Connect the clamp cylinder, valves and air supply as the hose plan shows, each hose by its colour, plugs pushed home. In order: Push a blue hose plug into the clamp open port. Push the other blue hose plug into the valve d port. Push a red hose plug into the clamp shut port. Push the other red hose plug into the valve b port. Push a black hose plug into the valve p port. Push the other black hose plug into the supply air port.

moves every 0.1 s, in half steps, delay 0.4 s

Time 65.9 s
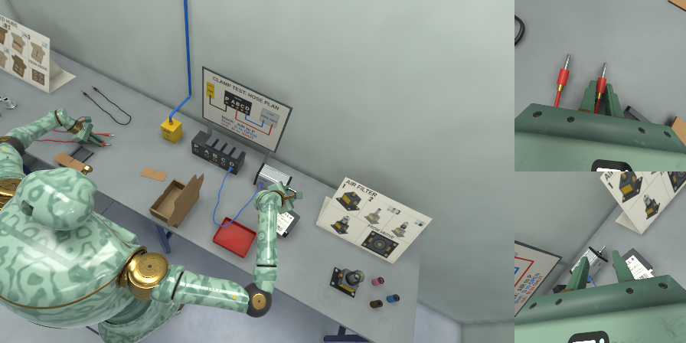C556 R575723376559559554546530417042e534707276 L347799471560580501502500400013e305729403

L498476500
L492446499
L488422496500498498500
L482406495499498496500
L478396497499496496500
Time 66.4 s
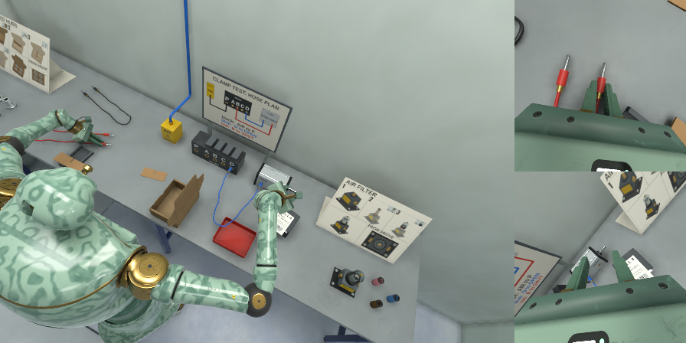C556 R575724376559560554546530417042e534708276 L347798470560580501502500400013e304728402

L478392497499496496500
L478390499501494496500
L480390501501492494500
L481390503501492494500
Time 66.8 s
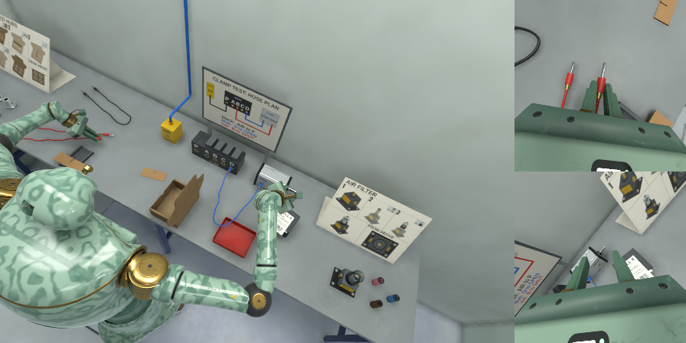C556 R575723376559559554546530417042e534707276 L344782470561579502503500400013e296719399

L485392508501490494500
L486392510501488494500
L490390513501486494500
L492388515503484494500e499468504
